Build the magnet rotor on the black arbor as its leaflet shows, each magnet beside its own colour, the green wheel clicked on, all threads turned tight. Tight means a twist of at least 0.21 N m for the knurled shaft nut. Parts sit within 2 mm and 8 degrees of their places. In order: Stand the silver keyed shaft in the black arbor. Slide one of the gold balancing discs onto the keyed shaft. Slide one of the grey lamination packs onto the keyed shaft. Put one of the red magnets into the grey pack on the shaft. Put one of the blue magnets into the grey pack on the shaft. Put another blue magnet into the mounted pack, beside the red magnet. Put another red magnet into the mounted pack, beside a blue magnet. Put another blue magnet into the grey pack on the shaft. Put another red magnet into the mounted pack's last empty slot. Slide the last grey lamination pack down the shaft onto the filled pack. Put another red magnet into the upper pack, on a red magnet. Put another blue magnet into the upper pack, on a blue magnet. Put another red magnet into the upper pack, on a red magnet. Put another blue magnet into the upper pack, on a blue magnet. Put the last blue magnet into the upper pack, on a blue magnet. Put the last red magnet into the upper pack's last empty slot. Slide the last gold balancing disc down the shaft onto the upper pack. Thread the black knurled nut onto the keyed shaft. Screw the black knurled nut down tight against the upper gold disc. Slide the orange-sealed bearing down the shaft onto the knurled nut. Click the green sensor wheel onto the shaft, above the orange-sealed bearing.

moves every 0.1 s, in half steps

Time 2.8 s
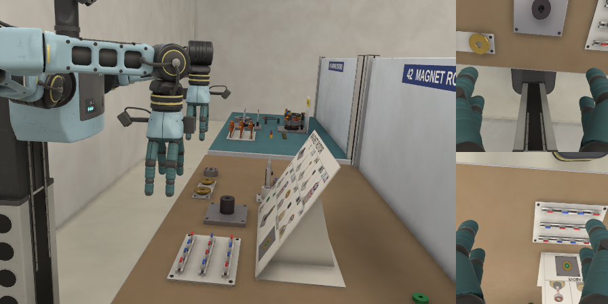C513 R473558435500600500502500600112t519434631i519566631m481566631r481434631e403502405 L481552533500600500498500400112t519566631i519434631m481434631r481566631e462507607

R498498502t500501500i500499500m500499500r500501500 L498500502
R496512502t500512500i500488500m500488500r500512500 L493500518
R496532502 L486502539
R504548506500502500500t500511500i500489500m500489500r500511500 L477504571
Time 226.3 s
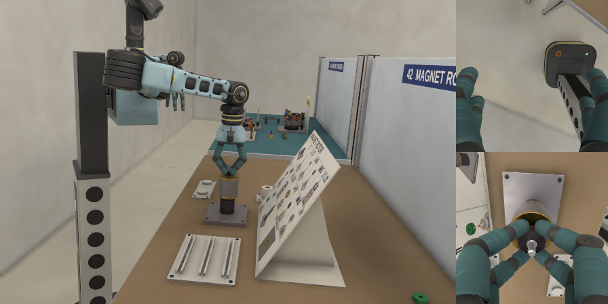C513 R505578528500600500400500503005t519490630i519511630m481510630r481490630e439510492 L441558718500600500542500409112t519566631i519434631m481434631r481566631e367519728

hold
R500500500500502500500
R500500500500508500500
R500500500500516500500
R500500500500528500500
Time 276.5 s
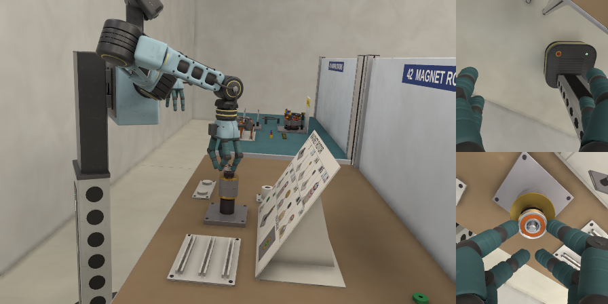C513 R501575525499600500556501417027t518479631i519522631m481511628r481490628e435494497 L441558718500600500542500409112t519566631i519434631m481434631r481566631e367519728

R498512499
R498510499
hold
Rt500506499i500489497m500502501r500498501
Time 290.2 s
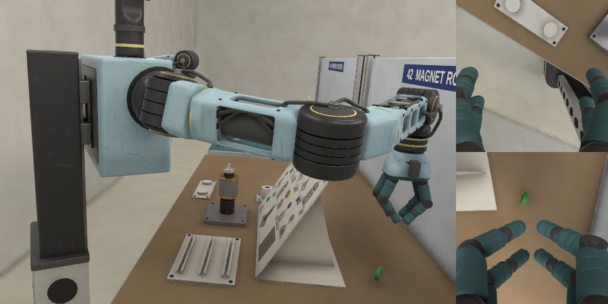C513 R590569439501600500600499490009t519486629i519512629m481510628r481489628e537525384 L468558577500600500543500410112t519566631i519434631m481434631r481566631e393519586

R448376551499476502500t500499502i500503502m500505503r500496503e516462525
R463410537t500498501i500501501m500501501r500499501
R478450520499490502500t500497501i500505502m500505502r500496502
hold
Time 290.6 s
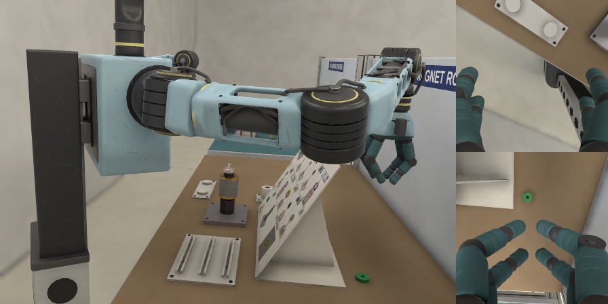C513 R583553446500600500600500501011t519485630i519512630m481512630r481488630e538520387 L468559577500600500543500410112t519566631i519434631m481434631r481566631e393518586

hold
Rt500500501i500501501
R499506497500498500500t500491501i500510501m500510501r500490501
R497528496500490500500t500488500i500512500m500513500r500487500
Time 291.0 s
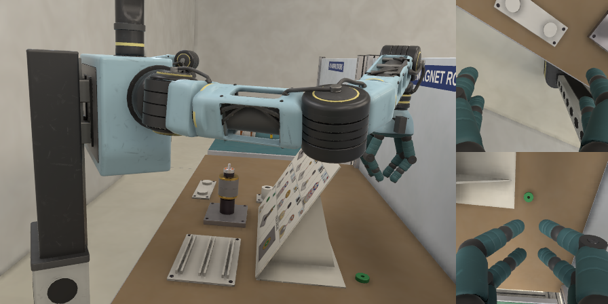C513 R583553446500600500600500502017t519483631i519516631m481516631r481484631e539519388 L468558577500600500543500410112t519566631i519434631m481434631r481566631e393518586

R497558494500482500500t500490500m500511500r500489500
R497590494500476500500
R496612491500474500500
R497624489501474498500i500501500
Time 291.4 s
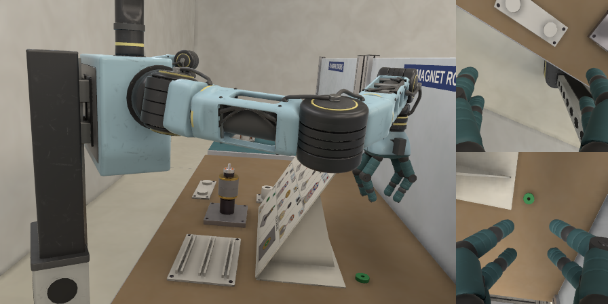C513 R583566445500600499599500514037t519473631i519527631m481527631r481474631e537524386 L468558577500600500543500410112t519566631i519434631m481434631r481566631e393518586

R497628489503474499500
R495630488503474499500
R495628488502474501500
R496622491500474500500e496528503
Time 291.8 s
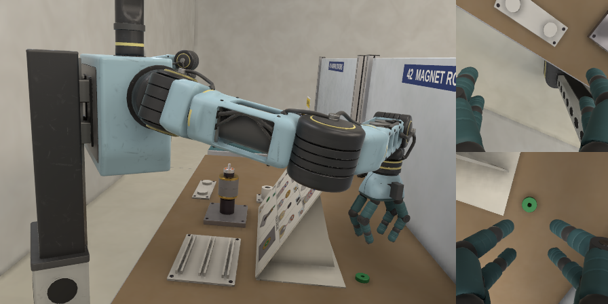C513 R583588444500600500596500529037t519473631i519527631m481527631r481473631e535530384 L468558577500600500543500410112t519566631i519434631m481434631r481566631e393518586

R498610492501476498500
R498590495501480498500
R496568495501486498500
R497538498501492498500
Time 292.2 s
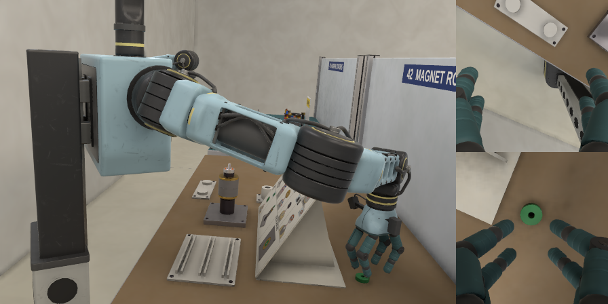C513 R583604443499600500591501540037t519473631i519527631m481527631r481473631e535534385 L468558577500600500543500410112t519566631i519434631m481434631r481566631e393518586

hold
hold
R498500499
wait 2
R498502499
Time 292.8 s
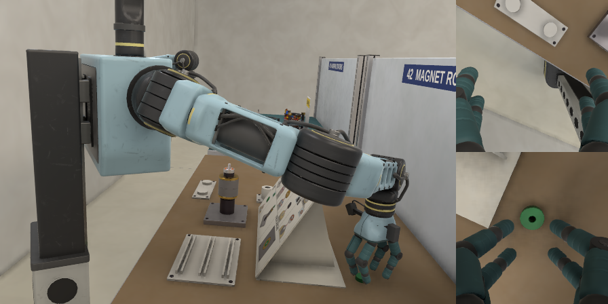C513 R583607443500600500591500542037t519473631i519527631m481527631r481473631e535535385 L468558577500600500543500410112t519566631i519434631m481434631r481566631e393518586

R500506500
R500510500
R498512499
R498514499
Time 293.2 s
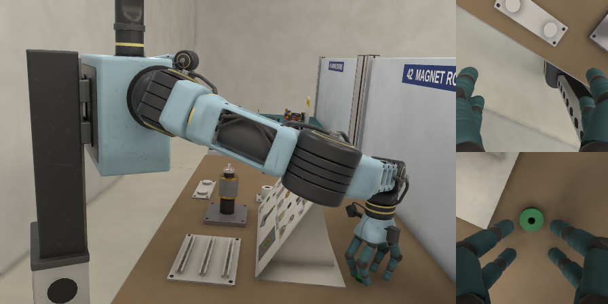C513 R583608443500600500591500542037t519473631i519527631m481527631r481473631e535535385 L468558577500600500543500410112t519566631i519434631m481434631r481566631e393518586

R498516499
R498516499
R498514499
R498510499
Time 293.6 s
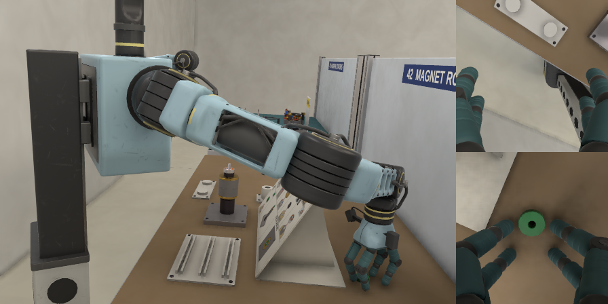C513 R583611443500600500591500542037t519473631i519527631m481527631r481473631e535536386 L468558577500600500543500410112t519566631i519434631m481434631r481566631e393518586

hold
hold
hold
Rt500502500i500498500m500498500r500502500
Rt500511500i500489500m500488500r500511500
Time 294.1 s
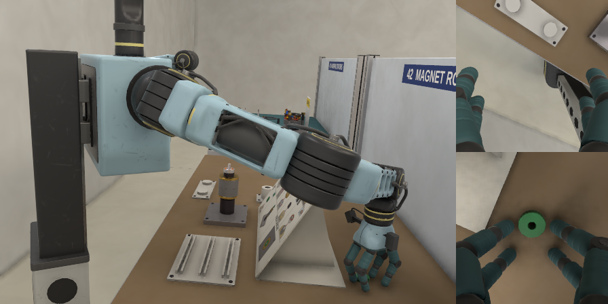C513 R583611443500600500591500542037t519473631i519527631m481527631r481473631e535537386 L468558577500600500543500410112t519566631i519434631m481434631r481566631e393518586

hold
Rt500503499i500496499m500496499r500504499
Rt500504498i500492497m500494498r500506498
Rt500506497i500488496m500493497r500507497
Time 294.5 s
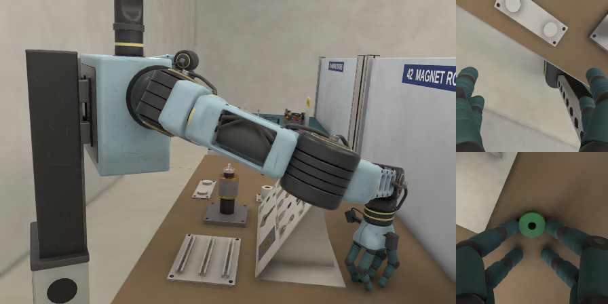C513 R583611443500600500591500542026t519479631i519521631m481518630r481482630e535537386 L468558577500600500543500410112t519566631i519434631m481434631r481566631e393518586

Rt500507498i500489497
R498496499t500508498i500489497m500494498r500506498
R498488499
R498476499
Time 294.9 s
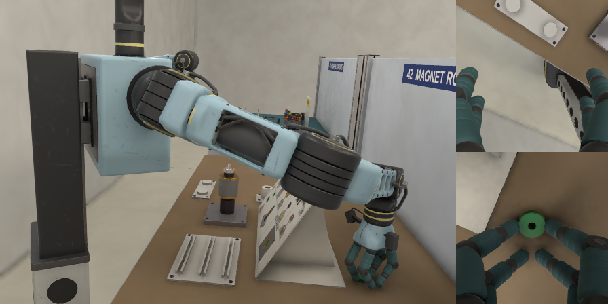C513 R583611443500600500591500542025t519480630i519521631m481510628r481489628e535536386 L468558577500600500543500410112t519566631i519434631m481434631r481566631e393518586

R498466499
R498470499
hold
hold
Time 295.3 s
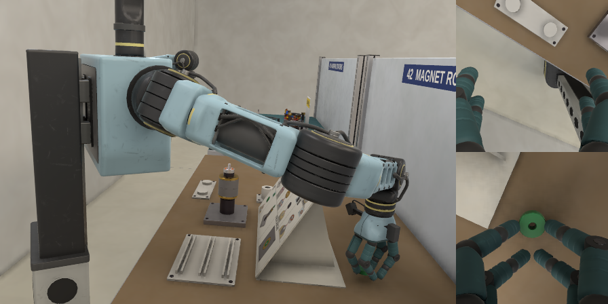C513 R583606443500600500591500542025t519480630i519521631m481510628r481490627e535535385 L468558577500600500543500410112t519566631i519434631m481434631r481566631e393518586

hold
R499472497
R498440499
R498404499
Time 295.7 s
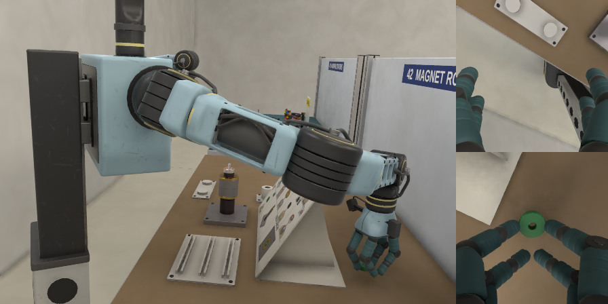C513 R583603443500600500591500542025t519480630i519521631m481510628r481490627e535534384 L468558577500600500543500410112t519566631i519434631m481434631r481566631e393518586

R498380499
R498368499i500487496e502460492
R498362499e507454499
R498360499e509458505
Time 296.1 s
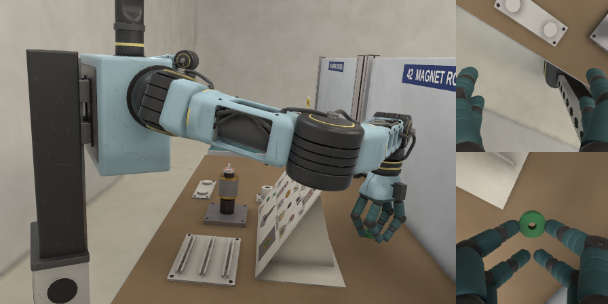C513 R583582443501600500591499542025t519480630i519521631m481509628r481490627e535527382 L468558577500600500543500410112t519566631i519434631m481434631r481566631e393518586

R498358499e510462510
R498358499e514460517
R497360501
R491362509499496502500
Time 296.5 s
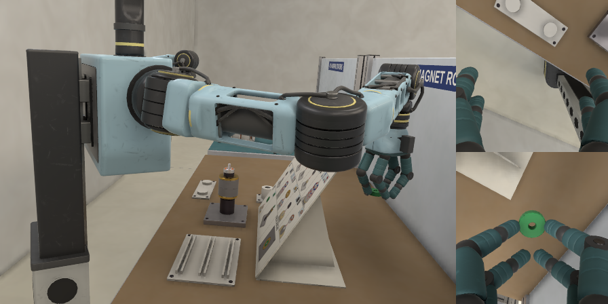C513 R583559443501600500591499542025t519480630i519521631m481509628r481490627e536521384 L468558577500600500543500410112t519566631i519434631m481434631r481566631e393518586

R480368519499494502500e516450532
R460384539499492502500e514438533
R440404563500490500500e509428533
R423432581500490500500e507430536
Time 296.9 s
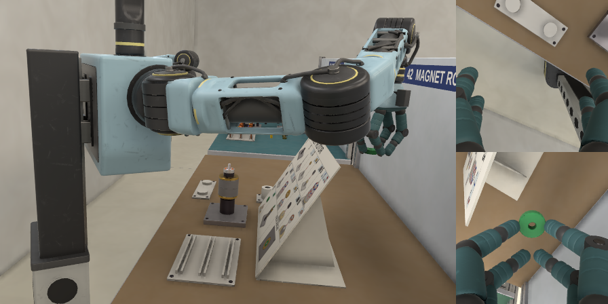C513 R578539448500600500589500546025t519480630i519521631m481509628r481490627e539511389 L468558577500600500543500410112t519566631i519434631m481434631r481566631e393518586

R412458593500490500500e509446542
R406480599499490502500e509452546
R405492600501490503500e511460554
R405498600501490503500e513468562
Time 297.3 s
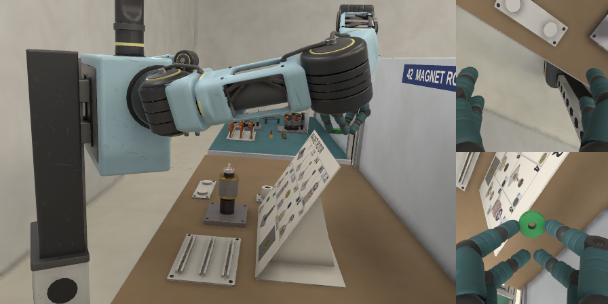C513 R563533465500600499586500551025t519480630i519521631m481509628r481490627e540502396 L468558577500600500543500410112t519566631i519434631m481434631r481566631e393518586

R404504602502490501500e514476570
R404512602502490501500
R405522600502488501500
R406536599502488501500
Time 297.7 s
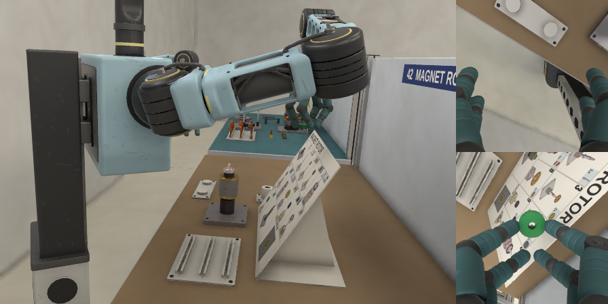C513 R547535482501600499583500556025t519480630i519521631m481509628r481490627e542499408 L468558577500600500543500410112t519566631i519434631m481434631r481566631e393518586

R408548595502488501500
R412556593502490501500e504506587
R413560591503490502500e499508591
R413562591503490502500e494510593
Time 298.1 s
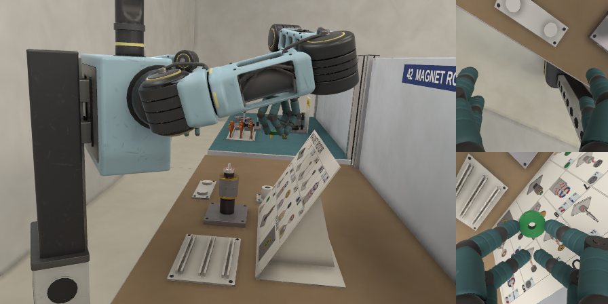C513 R533543498501600499579500561025t519480630i519521631m481509628r481490627e543499423 L468559577500600500543500410112t519566631i519434631m481434631r481566631e393518586

R413564591503490502500
R413562591503488502500
R413564589502488501500
R419568583502488501500
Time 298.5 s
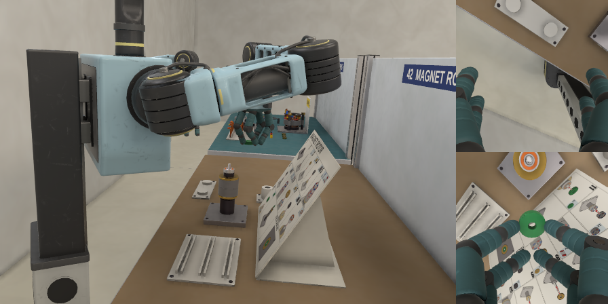C513 R519554513500600499575501566025t519480630i519521631m481509628r481490627e540502441 L468559577500600500543500410112t519566631i519434631m481434631r481566631e393518586

R429572573503490502500
R449572550504492500500
R468564528504492500500
R485544510
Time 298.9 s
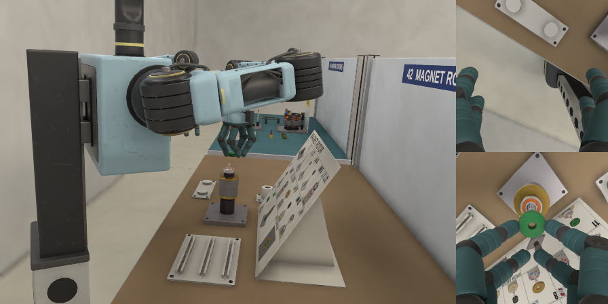C513 R509565524500600499572501569025t519480630i519521631m481509628r481490627e536507452 L468559577500600500543500410112t519566631i519434631m481434631r481566631e393518586

hold
hold
hold
hold
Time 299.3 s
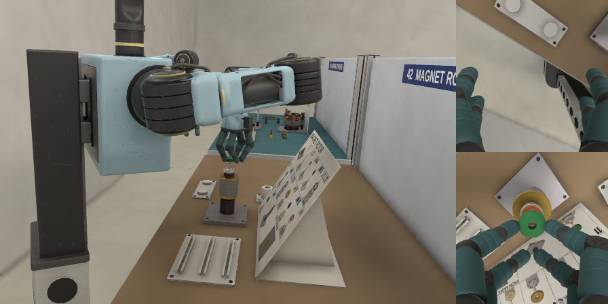C513 R509568524500600500571500570025t519480630i519521631m481509628r481490627e536509453 L468559577500600500543500410112t519566631i519434631m481434631r481566631e393518586

hold
R499500497
hold
R500500496
R500500496
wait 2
R499502497
R499506497
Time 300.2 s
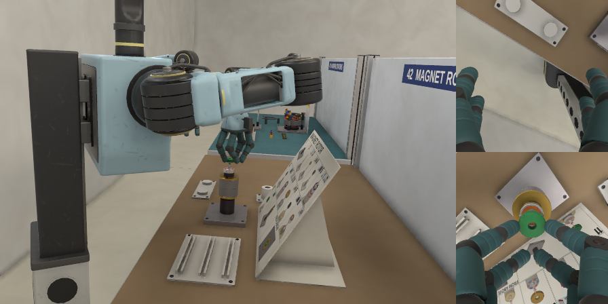C513 R509569524500600500571500570025t519480630i519521631m481509628r481490627e537509452 L468559577500600500543500410112t519566631i519434631m481434631r481566631e393518586

R499508497
R500508496
R498508495
R497506496
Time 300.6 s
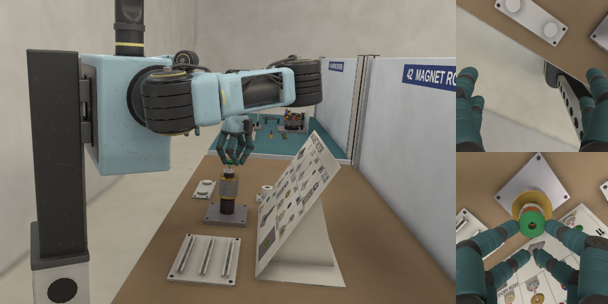C513 R509570524500600500571500571025t519480630i519521631m481509628r481490627e537510452 L468559577500600500543500410112t519566631i519434631m481434631r481566631e393518586

R499506497
R499508497
R499510497t500506499
R499510497
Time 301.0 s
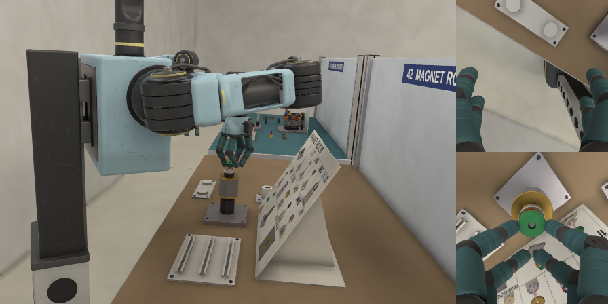C513 R509572524500600500571500571025t519479631i519520631m481509628r481490627e537511453 L468559577500600500543500410112t519566631i519434631m481434631r481566631e393518586

R499510497
R499510497
hold
hold
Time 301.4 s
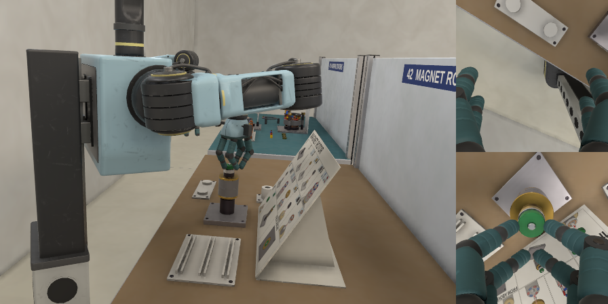C513 R509573524500600500571500570025t519479631i519520631m481509628r481490627e537512453 L468559577500600500543500410112t519566631i519434631m481434631r481566631e393518586

hold
hold
R497500496t500514495i500478491m500491496r500509496
R497502496t500522490i500467482m500480488r500520488
Rt500525488i500463477m500477485r500523485
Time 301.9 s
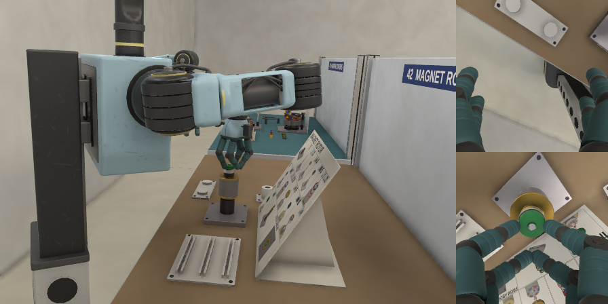C513 R509573524500600500571500570022t519481630i519519630m481505626r481495625e537512453 L468559577500600500543500410112t519566631i519434631m481434631r481566631e393518586

R500504496t500526488i500461477m500478486r500522486
R500506496t500524490i500463479m500480488r500520488
R500512496t500517492i500473485m500482489r500518489
R499516497t500518492i500471484m500481488r500519488
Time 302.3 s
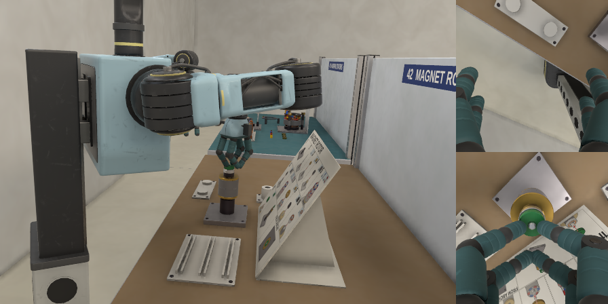C513 R509573524500600501571500570010t519487628i519513628m481505626r481495626e537512452 L467558577500600500543500410112t519566631i519434631m481434631r481566631e393518586

R499518497t500519491i500470483m500480487r500520487
R500520496
R500520496
R500522496
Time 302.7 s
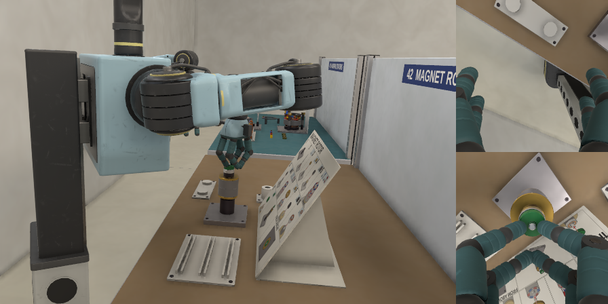C513 R509573524499600502571499570011t518487628i519514628m481505626r481495626e537512452 L467558577500600500543500410112t519566631i519434631m481434631r481566631e393518586

R501500498498500499500
hold
hold
hold
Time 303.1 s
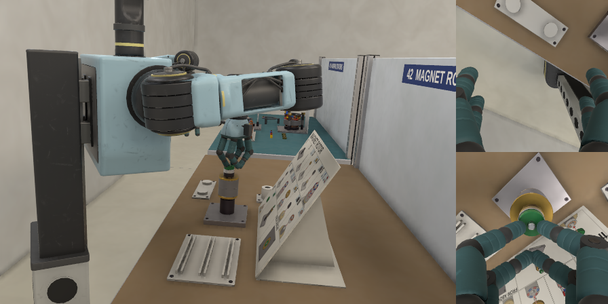C513 R509573524499600501571500570011t518486628i519513629m481505626r481495626e537512452 L468559577500600500543500410112t519566631i519434631m481434631r481566631e393518586

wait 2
R500502496498500499500t500517493i500474486m500483490r500517491
Rt500504498i500489495m500498499r500502499
Rt500488502i500510502m500519505r500481505
Rt500481502i500520502m500527505r500473505
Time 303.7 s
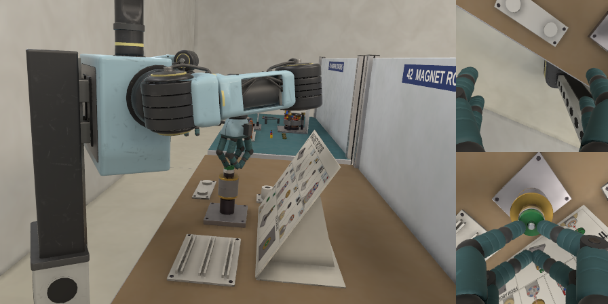C513 R509573524500600501571500570012t518485628i519513628m481508627r481492627e537512452 L468559577500600500543500410112t519566631i519434631m481434631r481566631e393518586

Rt500479502i500523502m500525504r500475504
Rt500486501i500524502
Rt500496500i500516501
Ri500503500
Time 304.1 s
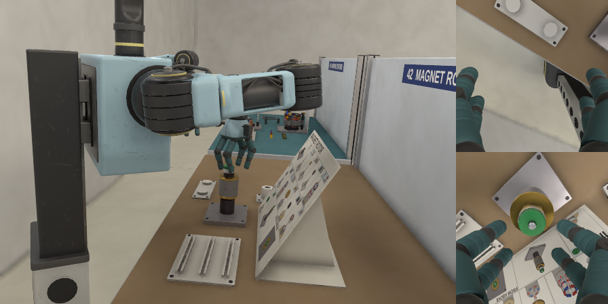C513 R509573524500600500571500570055t518465631i519536631m481532631r481468631e537512452 L468559577500600500543500410112t519566631i519434631m481434631r481566631e393518586

R497498496t500502500i500497500
hold
hold
hold
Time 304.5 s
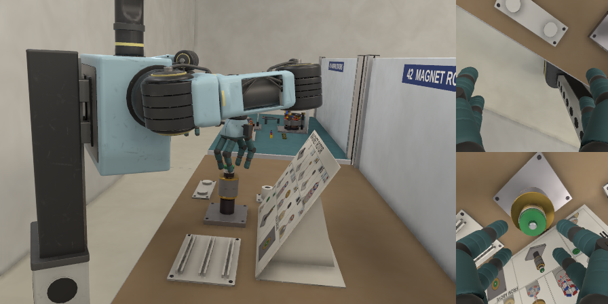C513 R509573524500600500571500570051t518467631i519534631m481533631r481467631e537512452 L468558577500600500543500410112t519566631i519434631m481434631r481566631e393518586

R499490497
R497470496
R494450483
R487438461
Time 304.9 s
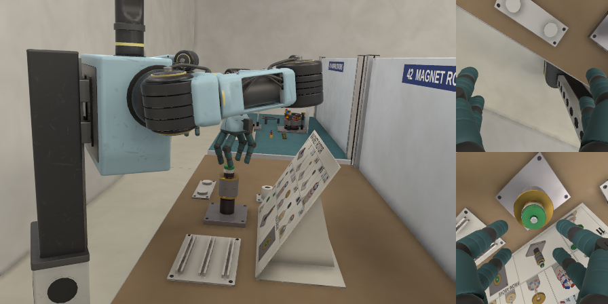C513 R508568523500600500571500570051t518467631i519534631m481533631r481467631e537510452 L468559577500600500543500410112t519566631i519434631m481434631r481566631e393518586

R480438434
R472446411
R470456398e521472434
R470464398
